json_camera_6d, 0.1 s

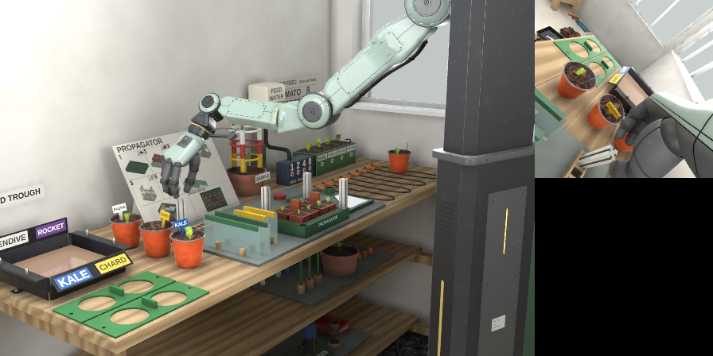R -255 34 2003, -15 92 37, -62 20 -76, 34, tips 19 29 148, 31 83 150, 8 83 150, -13 48 80. Camera 684, -1 -97 -25
{"arm": {"position": [-0.255, 0.034, 2.003], "rotation": [0.773, 0.338, -0.537, -0.618, 0.205, -0.759], "gripper": 0.034, "thumb": [0.019, 0.029, 0.148], "index": [0.031, 0.083, 0.150], "middle": [0.008, 0.083, 0.150], "ring": [-0.013, 0.048, 0.080]}}

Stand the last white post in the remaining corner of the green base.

{"arm": {"position": [-0.255, 0.037, 2.004], "rotation": [0.772, 0.339, -0.538, -0.618, 0.204, -0.759], "gripper": 0.034, "thumb": [0.019, 0.030, 0.148], "index": [0.031, 0.082, 0.150], "middle": [0.008, 0.083, 0.150], "ring": [-0.013, 0.048, 0.080]}}
